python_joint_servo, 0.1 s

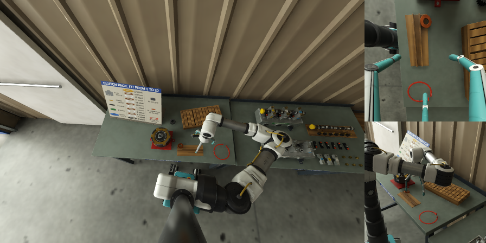R joints 81 42 -92 125 -101 87 -76, 340 -83 132, 1 0 -100, 93 -36 1, 149, tips 0 -82 199, 70 40 200, -70 41 200. Torso joints 461. Base. Camera 39 6 1115, 42 9 -91, 20 -98 0
arm.servo_j([1.405, 0.737, -1.604, 2.174, -1.770, 1.520, -1.328])
arm.gripper.move(0.149)
arm.move_thumb(0.000, -0.082, 0.199)
arm.move_index(0.070, 0.040, 0.200)
arm.move_middle(-0.070, 0.041, 0.200)
torso.move(0.461)
base.move(0.000, 0.000, 0.000)

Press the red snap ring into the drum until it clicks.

arm.servo_j([1.385, 0.975, -1.626, 2.217, -1.792, 1.474, -1.523])
arm.gripper.move(0.150)
arm.move_middle(-0.071, 0.041, 0.200)
